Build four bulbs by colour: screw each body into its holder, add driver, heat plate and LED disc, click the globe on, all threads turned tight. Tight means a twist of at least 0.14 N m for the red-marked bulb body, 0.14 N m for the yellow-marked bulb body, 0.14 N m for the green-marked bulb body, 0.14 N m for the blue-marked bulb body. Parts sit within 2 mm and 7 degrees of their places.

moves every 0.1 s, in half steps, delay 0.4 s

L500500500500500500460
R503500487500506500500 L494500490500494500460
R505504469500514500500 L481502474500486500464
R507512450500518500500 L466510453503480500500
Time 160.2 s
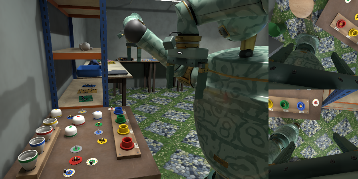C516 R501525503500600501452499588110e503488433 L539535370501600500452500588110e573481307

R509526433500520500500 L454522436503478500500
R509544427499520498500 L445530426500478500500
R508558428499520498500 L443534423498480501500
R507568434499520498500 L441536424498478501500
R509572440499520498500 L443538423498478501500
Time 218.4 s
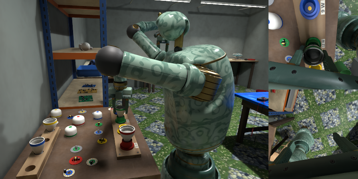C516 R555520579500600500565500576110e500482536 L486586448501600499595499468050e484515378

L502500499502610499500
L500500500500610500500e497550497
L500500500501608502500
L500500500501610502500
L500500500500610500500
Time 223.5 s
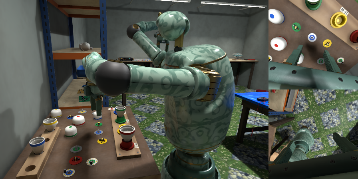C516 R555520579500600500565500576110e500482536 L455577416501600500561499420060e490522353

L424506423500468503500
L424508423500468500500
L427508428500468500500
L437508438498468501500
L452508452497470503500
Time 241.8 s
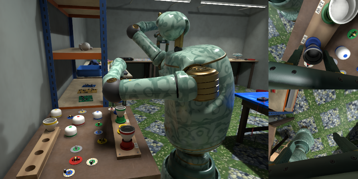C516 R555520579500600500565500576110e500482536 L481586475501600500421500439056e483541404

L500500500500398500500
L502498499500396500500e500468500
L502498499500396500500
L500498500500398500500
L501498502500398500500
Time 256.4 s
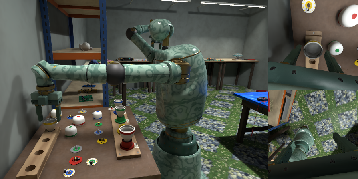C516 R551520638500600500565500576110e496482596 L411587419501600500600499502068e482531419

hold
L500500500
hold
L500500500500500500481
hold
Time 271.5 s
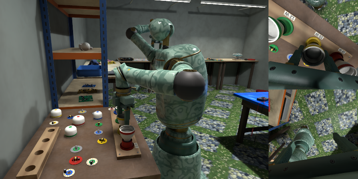C516 R551520638500600500565500576110e496482596 L492586421501600500534499406054e543529371

L503498500500604500500
L503498500500604500500
L503498500500604500500e499496498
L503498500500598500500
L502498499500560500500
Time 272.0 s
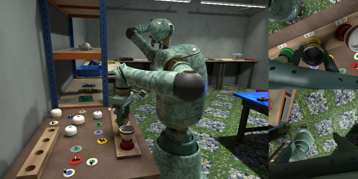C516 R551520639500600500565500576110e496482596 L492586421501600500434500425054e543530370

hold
hold
hold
L502498499500500500510
hold
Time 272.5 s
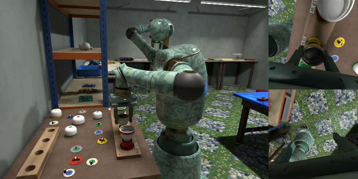C516 R551520639500600500565500576110e496482596 L492586421501600500404501472054e543529370

hold
hold
L501500502500476500500
L501500502500432500500
L500498500500404500500
L500498500500396500500
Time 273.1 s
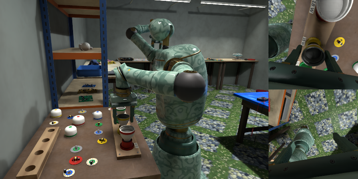C516 R551520638500600500565500576110e496482596 L492586421501600500404501472064e543529370

L500500500500392500500
L501500502500392500500
Re500502500 L500498500498392501500e500492500
L502498499498394501500
L502498499500394500500
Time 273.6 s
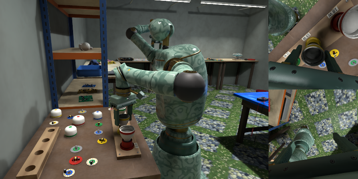C516 R551520639500600500565500576110e496482596 L492586421501600500447500415064e543529370

L503500500500394500500
L500500500500392500500
L500500500500394500500
L500498500500394500500
L501498502500394500500
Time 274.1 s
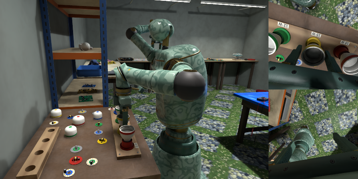C516 R551520639500600500565500576110e496482596 L492586421501600499543499410064e543529370

L501500502500394500500e499494498
L500500500500394500500
L502498499500394500500
L502500499500394500500
L500500500500394500500
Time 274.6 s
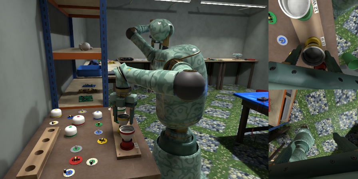C516 R551520638500600500565500576110e496482596 L492586421501600499599499489064e543528371

L500498500500392500500
Re500502500 L501498502500392500500e500492500
L501500502500394500500
L500498500500394500500
L502500499500394500500
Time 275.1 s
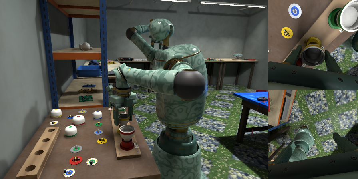C516 R551520638500600500565500576110e496482596 L492586421501600499562500578064e543528371

L502500499500392500500
L501500502500394500500
L500498500500418500500
L500498500498460501500
hold
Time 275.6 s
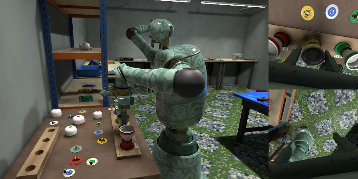C516 R551520638500600500565500576110e496482596 L492586421501600499458501591064e543527371

L501500502500500500500
L501500502500500500484
hold
L502498499
hold
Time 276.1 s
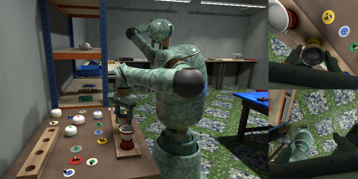C516 R551520639500600500565500576110e496482596 L492586421501600499428502569064e542527371

L500498500500524500500
L500498500500566500500
L500498500500596500500e502498499
L500498500502604499500
L500498500502604499500
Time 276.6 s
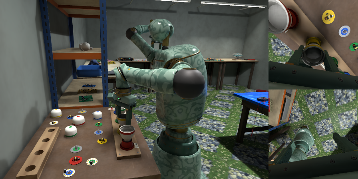C516 R551520639500600500565500576110e496482596 L492586421501600499429502570054e543527371

L500498500500606500500
L500498500500606500500
L500498500500606500500
L501498502500606500500
L501498502500606500500e499496498
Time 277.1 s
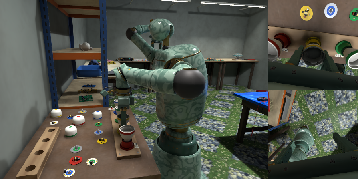C516 R551520638500600500565500576110e496482596 L492586421501600499521501598054e543528371

L501498502502606499500
L501498502499606498500
L501498502499606498500
L501498502502606499500
L501498502502606499500
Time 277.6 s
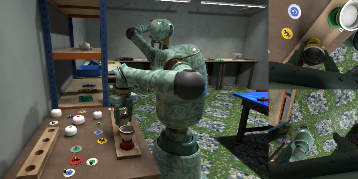C516 R551520638500600500565500576110e496482596 L492587421501600499590500545054e543528370

L501498502499606498500
L503498500499606498500
L503498500499606498500
L503498500499606498500e497494500
L503498500499606498500
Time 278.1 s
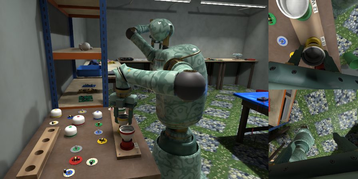C516 R551520638500600500565500576110e496482596 L492587421501600500586499449054e543529370

L503498500499606498500
L503498500499604498500
L503498500497604500500
L503498500498606501500
L503498500498608501500
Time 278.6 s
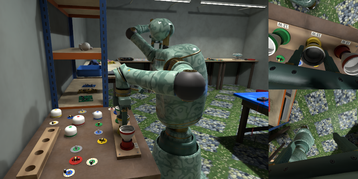C516 R551520638500600500565500576110e495482596 L492587421501600500493500400054e543529371

L502498499498608501500
L502498499498584501500
L501498502500544500500
L501498502
hold
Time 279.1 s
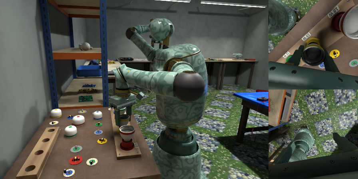C516 R551520638500600500565500576110e495482596 L492587421501600500419501442055e543530370

hold
hold
hold
L503496503
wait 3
L503496503500504500510
hold
